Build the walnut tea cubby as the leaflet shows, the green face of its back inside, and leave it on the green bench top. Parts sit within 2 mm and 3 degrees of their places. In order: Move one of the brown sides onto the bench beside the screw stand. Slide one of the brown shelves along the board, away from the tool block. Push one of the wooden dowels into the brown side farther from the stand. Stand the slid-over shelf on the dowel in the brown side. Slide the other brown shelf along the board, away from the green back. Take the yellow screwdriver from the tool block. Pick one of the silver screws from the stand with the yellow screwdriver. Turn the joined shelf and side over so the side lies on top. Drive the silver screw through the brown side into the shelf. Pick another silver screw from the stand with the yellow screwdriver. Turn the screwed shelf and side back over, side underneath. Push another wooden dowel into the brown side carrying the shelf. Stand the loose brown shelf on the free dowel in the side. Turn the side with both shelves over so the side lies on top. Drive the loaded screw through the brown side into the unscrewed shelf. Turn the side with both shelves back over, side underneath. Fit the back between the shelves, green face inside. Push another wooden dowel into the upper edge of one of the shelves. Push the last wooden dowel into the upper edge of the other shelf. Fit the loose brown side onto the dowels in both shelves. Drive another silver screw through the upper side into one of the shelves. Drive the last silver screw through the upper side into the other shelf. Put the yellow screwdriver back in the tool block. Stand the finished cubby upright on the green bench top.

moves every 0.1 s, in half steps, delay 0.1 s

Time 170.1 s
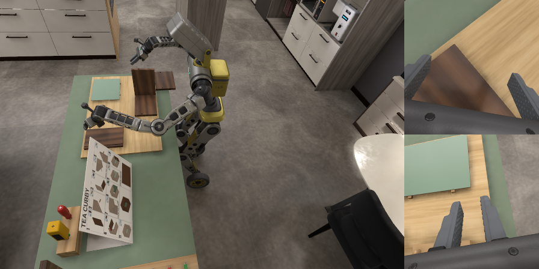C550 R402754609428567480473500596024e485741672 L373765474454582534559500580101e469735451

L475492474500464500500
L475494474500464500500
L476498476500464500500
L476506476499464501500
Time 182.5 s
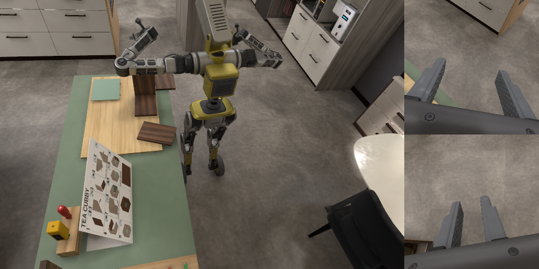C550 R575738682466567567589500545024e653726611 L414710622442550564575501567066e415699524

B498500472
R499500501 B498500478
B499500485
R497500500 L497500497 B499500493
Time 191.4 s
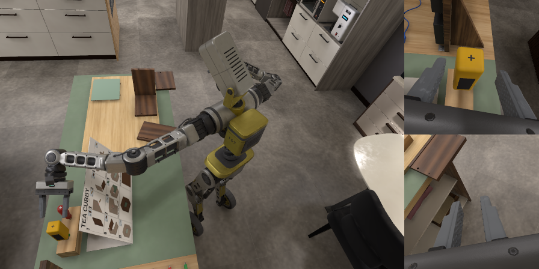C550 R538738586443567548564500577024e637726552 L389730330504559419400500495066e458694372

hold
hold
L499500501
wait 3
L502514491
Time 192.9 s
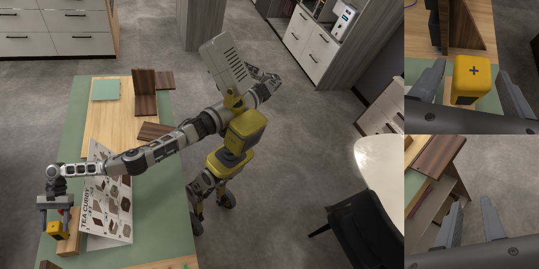C550 R538738586443567548564500577024e637726552 L390740319505559419400500495066e458695373

hold
hold
L501498501500500500460
L500498500500500500460
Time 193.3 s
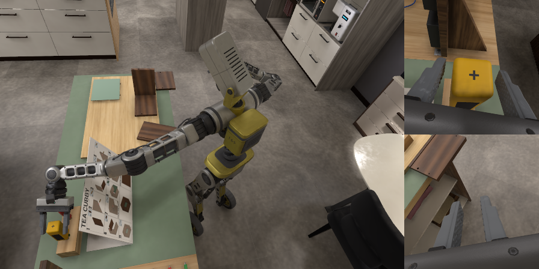C550 R538738586443567548564500577024e637726552 L389740318504559419400500495066e457696373

L500500500500500500460
L500502500500500500490
L500502500501500501490
L500502500501500501490
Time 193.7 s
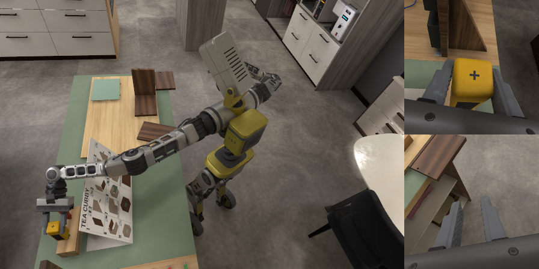C550 R538738586443567548564500577024e637726552 L390740318505559419400500495045e457696373

hold
L499502501500500500500
hold
hold
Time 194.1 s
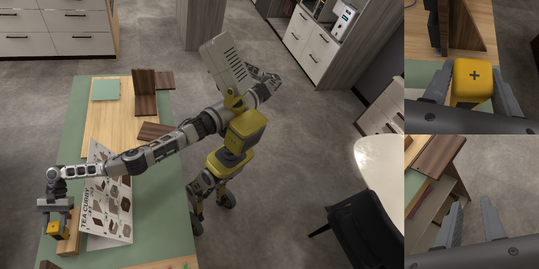C550 R538738586443567548564500577024e637726552 L390740318505559419400500495045e458695373

hold
L499502499501500501510
L499502499501500501507
L500500500
hold
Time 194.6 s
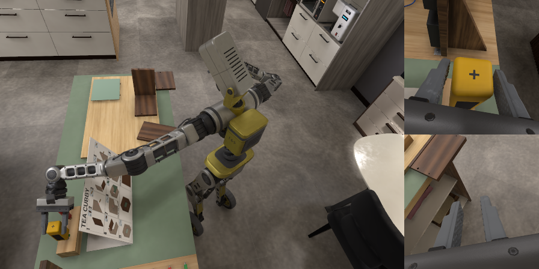C550 R538738586443567548564500577024e637726552 L390741318504559419400500495052e458695372

L500498500
hold
L499498499500496500500
L499500499500488500500
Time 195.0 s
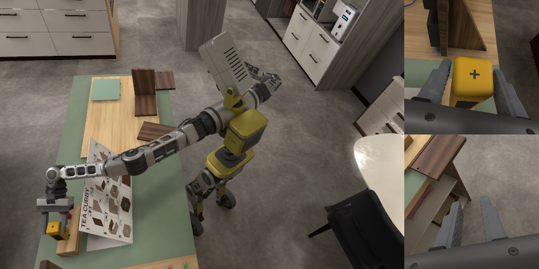C550 R538738586443567548564500577024e637726552 L390740318504559419400500494052e458695372

L497500500499484501500
L499500499499482501500
L504502498499486499500
L506506503500492497500
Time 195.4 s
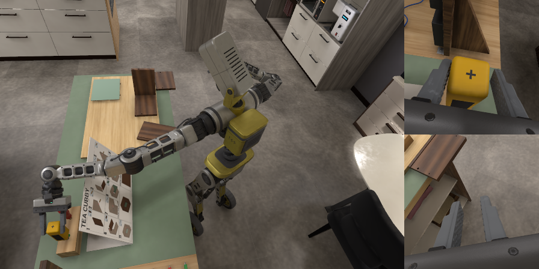C550 R538738586443567548564500577024e637726552 L389740318512559420401499484052e452703379

hold
hold
hold
L500500500500500500460
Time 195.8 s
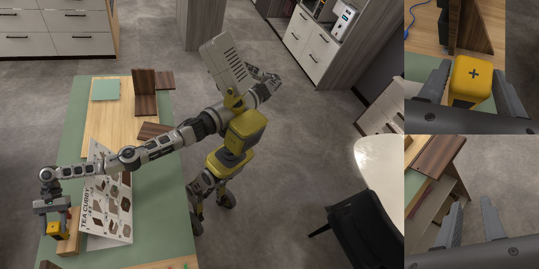C550 R538738586443567548564500577024e637726552 L390741318516559421402500480052e450705382

L500500500500500500460
L499500499500500500460
L500500500500500500490
L500500500500500500490
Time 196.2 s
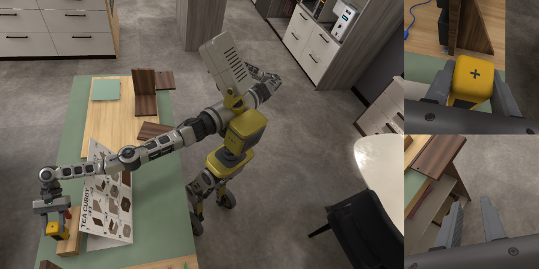C550 R538738586443567548564500577024e637726552 L390741318516559421402500480042e450705382

L500500500500500500490
hold
hold
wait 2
L499482499500506500500
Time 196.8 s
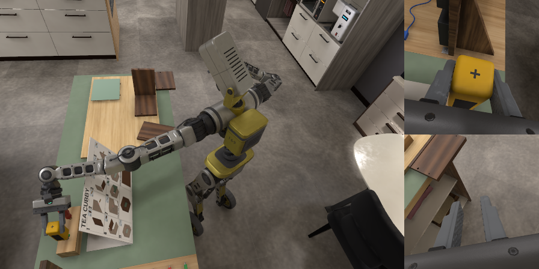C550 R538738586443567548564500577024e637726552 L390741318516559421402500480042e450705382

L499462499500510500500
L500450497499512501500
L500450500499512501500
L500452500500512500500
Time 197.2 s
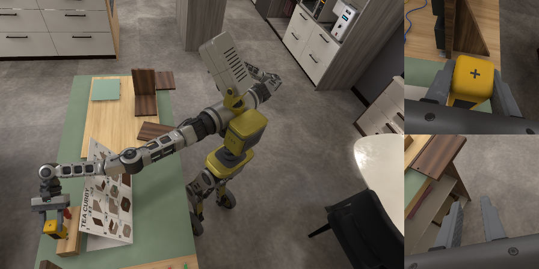C550 R538738586443567548564500577024e637726552 L389733318510559420401500488042e456698375

L500452500500510500500
L500452500500510500500
L499452501500512500500
L500448500500510500500
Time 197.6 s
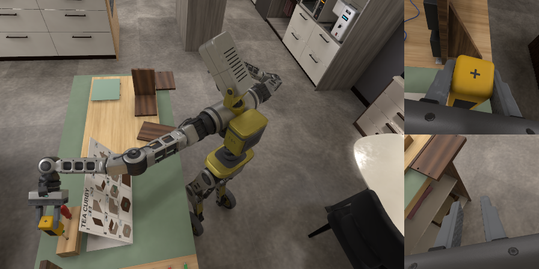C550 R538738586443567548564500577024e637726552 L389723318503559419400500496042e460692371

L501440501500508500500e511490491
L502420504500510500500e512486492
L502402507500514500500e513466495
L501392511499518501500e517454496
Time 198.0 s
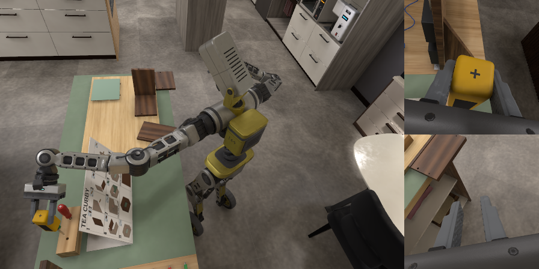C550 R538738586443567548564500577024e637726552 L389711319498559420400500502042e461690369

L498396520499524501500
L496414529500530500500
L496434537500534500500
L493448543500536500500
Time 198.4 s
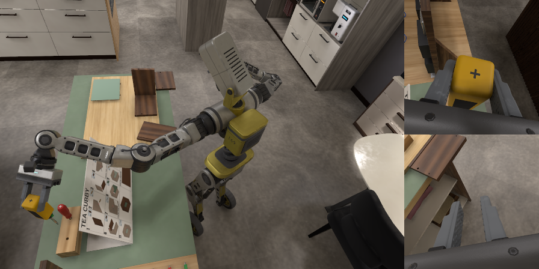C550 R538738586443567548564500577024e637726552 L389688324481559422403500523042e468679367

L494458546500536500500
L492462547500536500500
L492462547500538500500
L494460548499538501500
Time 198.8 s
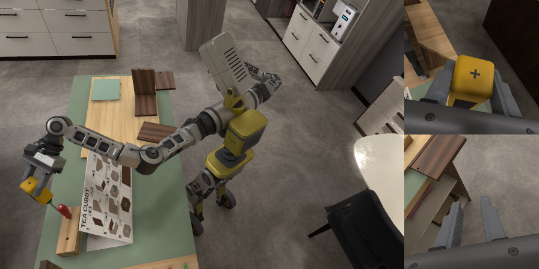C550 R538738586443567548564500577024e637726552 L387679334461559430413500549042e474677363

L497460548499536501500
L494462548500536500500
L492462550500538500500e505504494
L492466553500538500500
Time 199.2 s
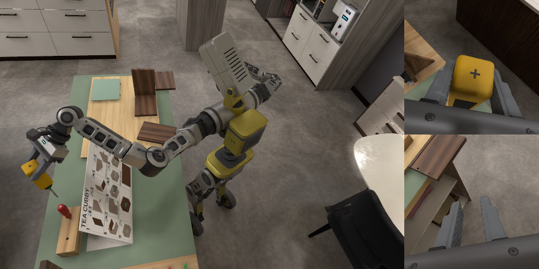C550 R538738586443567548564500577024e637726552 L386671344443559443430500571042e477676361

L491470554501536501500
L488472557501536501500
L487476561500538500500
L489480563500538500500
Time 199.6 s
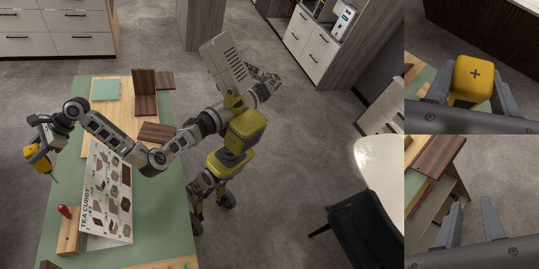C550 R538738586443567548564500577024e637726552 L384665355430559459449500586042e477677361

L493482564500536500500
L503484565500536500500
L514490567499538501500
L531496569500538500500
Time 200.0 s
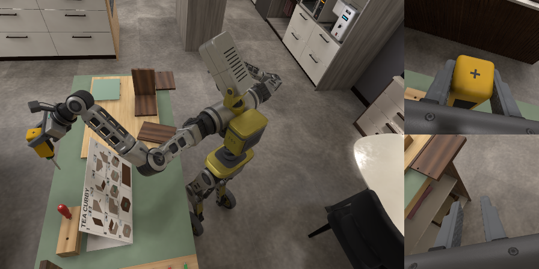C550 R538738586443567548564500577024e637726552 L382662369422559480475500597042e476677362

L546504572500536500500
L560510577500536500500
L572514579500538500500
L572516582501538499500e511536485
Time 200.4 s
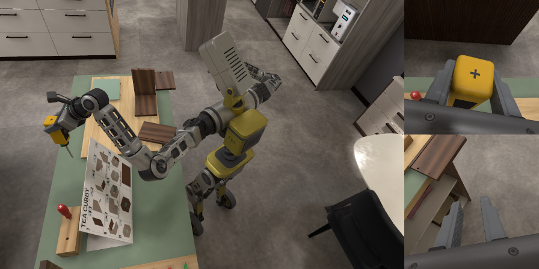C550 R538738586443567548564500577024e637726552 L391662385419559502503500600042e478683358

L563518585501536499500
L551516593500536500500
L538514597500538500500
L526512602500538500500
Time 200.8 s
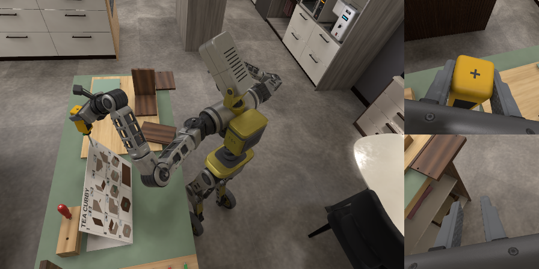C550 R538738586443567548564500577024e637726552 L406666406424559527534500594042e478690357

L515512606501538499500
L504510609501538499500
L498508609500536500500e431518548
L497508611500536500500
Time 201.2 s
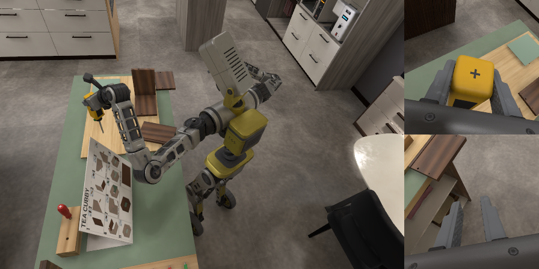C550 R538738586443567548564500577024e637726552 L408669426433559545556500583042e471691361

L495508612500536500500
L495508612500538500500e414548606
L496508608501536501500e430538604
L497504589501530501500e453520581
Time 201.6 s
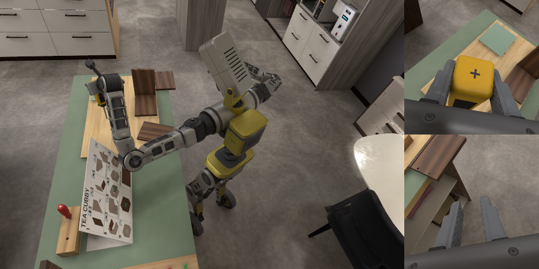C550 R538738586443567548564500577024e637726552 L407671450449559562577500564042e452699380

L500502565500522500500e471510558
L502500534500512500500
hold
hold
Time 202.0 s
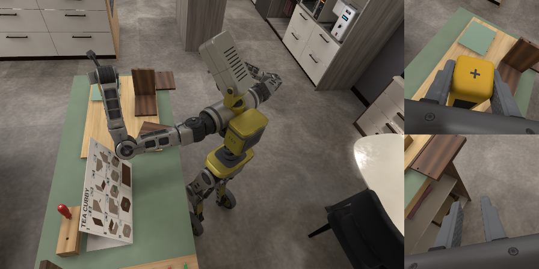C550 R538738586443567548564500577024e637726552 L407672465460559570587500550042e444702393

hold
L500498500
hold
B500500497
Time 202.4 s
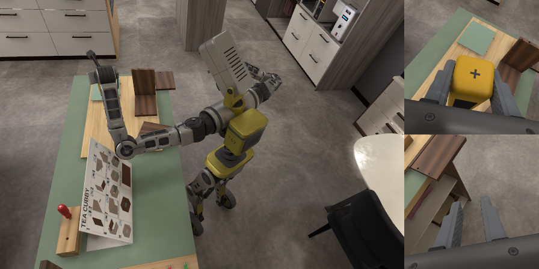C550 R538738586443567548564500577024e637726552 L406672465460559570587500550042e444702393

B500500489
B500500476
L503498503 B500500464
R504500501 B500500453
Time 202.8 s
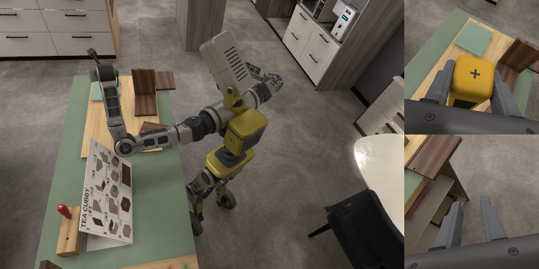C550 R543738586445567550567500574024e640726549 L407672470462559571588500547042e443702398

B500500443
L501498501 B500500435
B500500429
L501498501 B500500425
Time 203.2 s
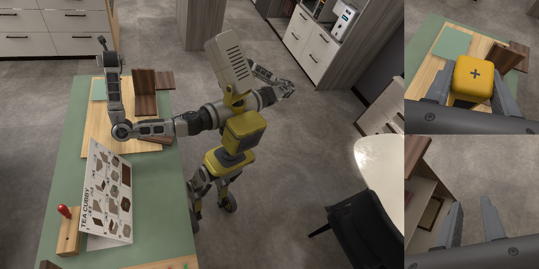C550 R570738588455567560580500560024e661725530 L415672501477559577596500529042e434702426

B500500424
B500500424
B500500427
B500500431
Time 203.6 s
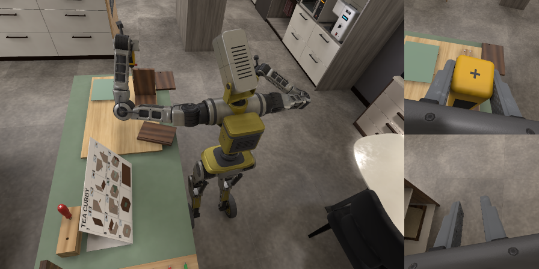C550 R598738584468567567590500543024e674725511 L428672530493559580600500509042e433702449

B500500438
B500500446
B500500456
L498498496 B500500468
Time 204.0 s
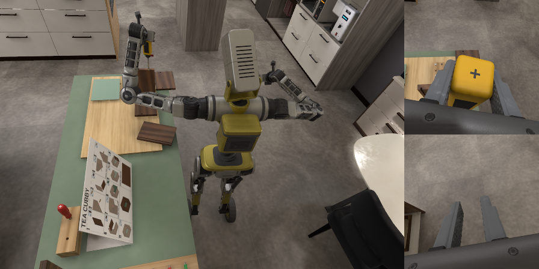C550 R624738575481567572597500525024e684725489 L447672554508559580600500490042e435702474

B500500480
R497500500 L497498497 B500500492
L497498497 B505500499
B513500501
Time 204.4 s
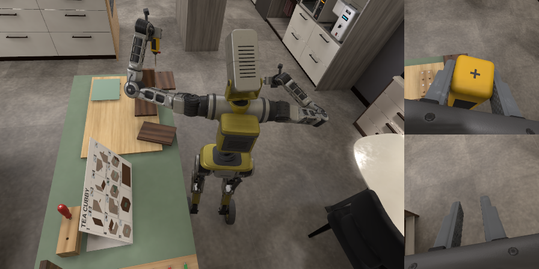C550 R632738570487567573598500518024e687725481 L454672562514559579599500483042e437702483

B522500500
B531500499
B539500500
B546500500
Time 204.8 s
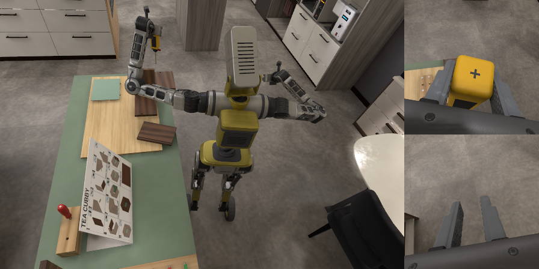C550 R632738579487567573598500518024e686726490 L454672570514559580599500483042e437702491

B553500500
B559500500
B563500500
B566500500
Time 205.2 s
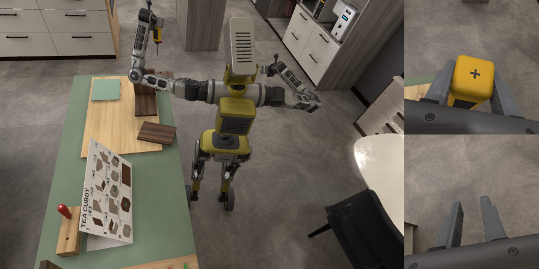C550 R631738602487567573598500518024e686726513 L453672592513559580599500483042e437702513

B568500500
B569500500
B569500499
R500500500 B568500499
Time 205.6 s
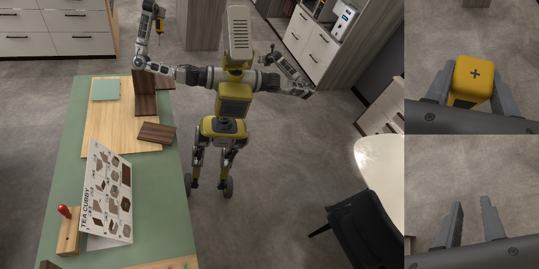C550 R631738631487567573598500518024e686726542 L453672622513559579599500483042e437702543

B565500500
B561500500
B557500500
B551500500
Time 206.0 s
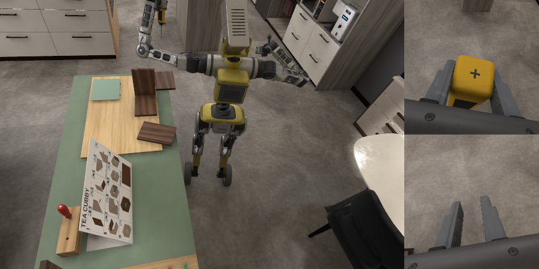C550 R631738660487567573598500518024e686726571 L453672651514559579599500483042e437702572

B544500500
B536500500
B527500500
B519500500
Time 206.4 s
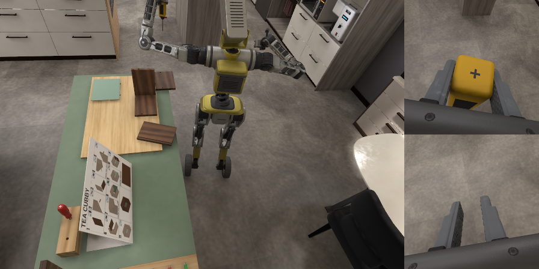C550 R631738682487567573598500518024e686726593 L453672673514559579599500483042e436702594

B510500500
B503500502
B499500506
B499500512
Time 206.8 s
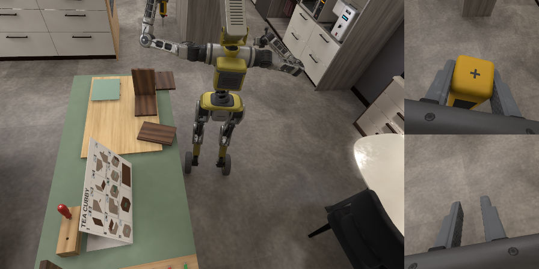C550 R631738686486567573598500518024e686726596 L453672676513559579599500483042e436702597

B500500519
B501500526
R499500501 B501500533
L500498497 B500500539
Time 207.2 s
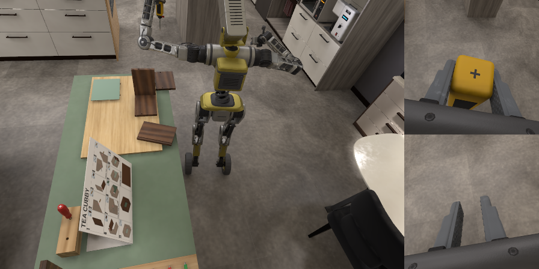C550 R624738689483567572597500523024e684726602 L447672670509559580599500489042e435702590

B500500545
L500498497 B500500550
R499500499 L499498499 B500500555
B500500560
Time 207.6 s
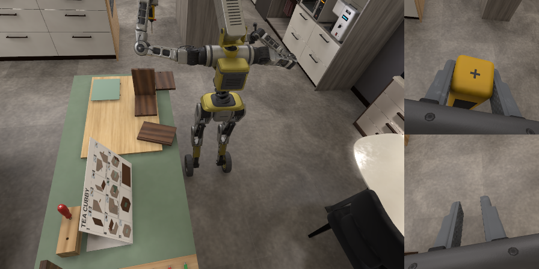C550 R604738697472567569593500538024e674726623 L432672650497559581600500504042e432702566

B500500565
L500498497 B500500569
B500500572
R500498500 B500500576
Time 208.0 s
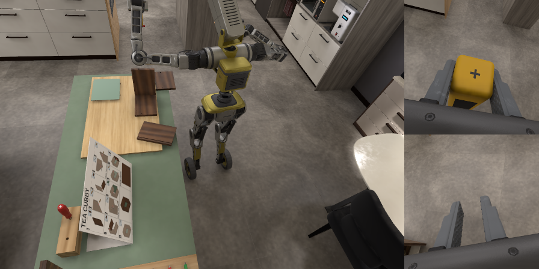C550 R576738702458567562583500556024e659726645 L416672622481559578597500524042e434701539

B500500579
R500500500 B500500581
B500500582
B500500584
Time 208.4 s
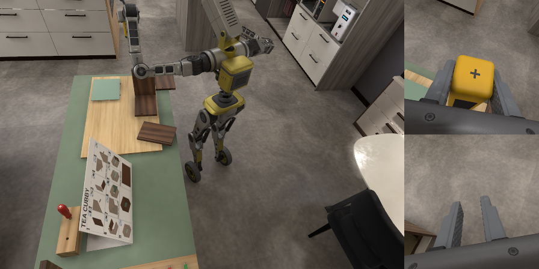C550 R546738701447567552570500572024e642726661 L407672590465559573590500544042e440702516

B500500585
B500500585
B500500584
B500500583
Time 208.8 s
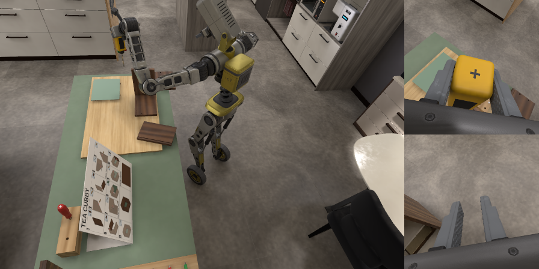C550 R511738692435567536549500587024e615726678 L405672549447559561576500565042e456702486

B500500581
B500500579
B500500577
B500500575
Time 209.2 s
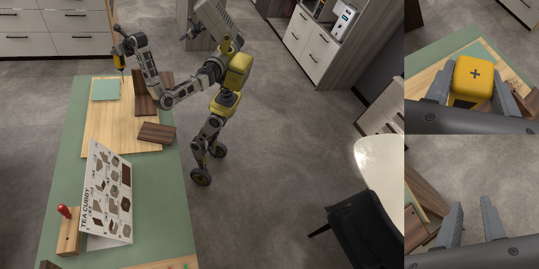C550 R481738676428567519526500597024e584726687 L413672511434559546557500582042e478702462

B500500571
B500500567
B500500562
B500500558
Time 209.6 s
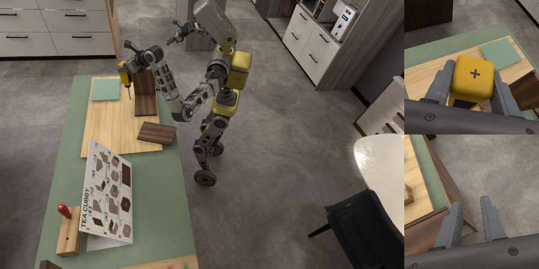C550 R458738655426567503505500600024e557726689 L428672479426559531538500592042e502702446

B500500553
R501500501 B500500547
L500498503 B500500541
B500500535
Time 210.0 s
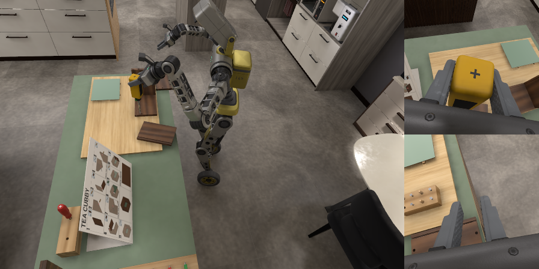C550 R444738637426567491488500599024e536726686 L443672458421559518523500597042e521702438

B500500529
B500500523
R501500501 L499498501 B500500516
R502500504 B500500509
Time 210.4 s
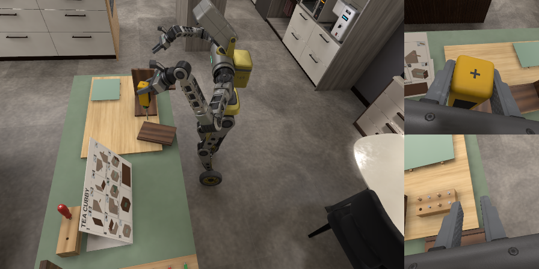C550 R438738625427567484478500598024e524726683 L454672447420559511513500599042e534702434

hold
hold
hold
hold
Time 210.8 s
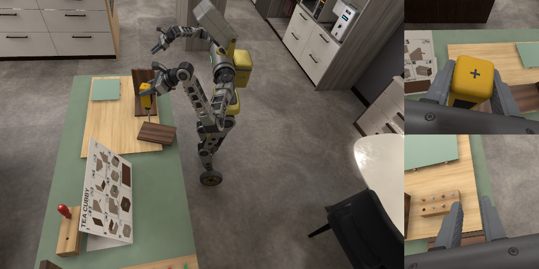C550 R437738624427567483477500597024e524726683 L455672447420559510512500599042e535702434

R494540492500492500503 L504502525500504500500
R488580484500484500506 L507508552500508500500
R486598482500482500500 L508514580500510500500
R488590484500482500500 L511516597500514500500
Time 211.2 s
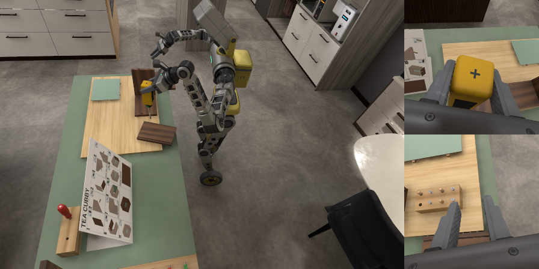C550 R435752621429567477469500595030e526729682 L455674457421559514517500599042e534702434

R494556489500488500500 L513518604500516500500
R498518496 L515518606500516500500
R500502500 L515518606500516500500
L513518604500516500500
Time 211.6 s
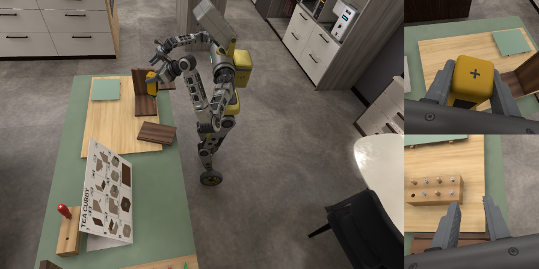C550 R434759620431567473464500593030e527732681 L458678477422559521526500596042e531704435

L513518604500516500500
L513518604500514500500
L513516604500514500500
L513516604500516500500
